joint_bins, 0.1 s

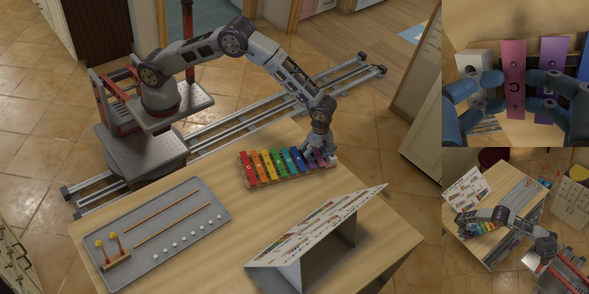R joints -29 48 76 7 50 135, 910 356 39, 5 13 -99, -34 -93 -13, 21, tips 18 -19 130, 18 17 130, -18 17 130, -18 -19 131. Torso joints 333. Base. Camera 1509 -539 1204, -54 39 -75, 56 83 2

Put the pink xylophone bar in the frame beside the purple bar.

128 128 128 128 128 128 52 128 128 128 128 130 128 128 130 128 128 128 128 128 128 128 128
